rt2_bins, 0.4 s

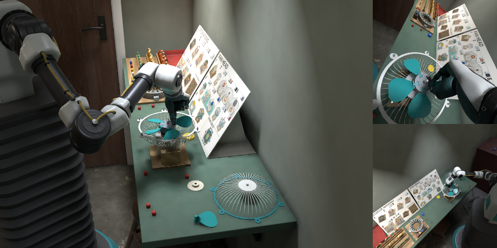R 412 -334 166, -2 -5 -100, 77 64 -5, 0, tips 15 36 123, 16 57 125, 7 45 63, -10 42 56, -22 42 51. Base. Camera -338 -1302 848, 55 67 -50, 77 -64 -1

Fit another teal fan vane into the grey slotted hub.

0 128 127 131 128 126 127 255 128 128 128 128 128 128 128 128 128 128 128 128 128 128 128 128 128 128
